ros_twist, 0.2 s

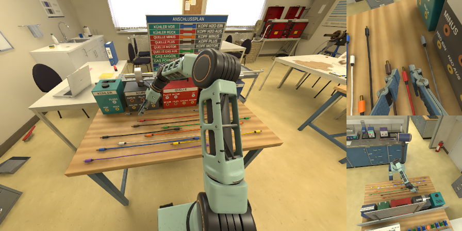R 595 237 82, 1 57 -82, 100 0 1, 25. Base. Head -9 41. Camera 3 122 546, 74 -11 -66, -15 -99 0

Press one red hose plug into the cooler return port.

twist: {linear: {x: 0.000, y: 0.000, z: 0.000}, angular: {x: 0.00, y: 0.00, z: 0.00}}
gripper: {position: 0.025}
cmd_vel: {linear: {x: 0.000, y: 0.000}, angular: {z: 0.00}}
head: {pan: 0.00, tilt: 0.00}
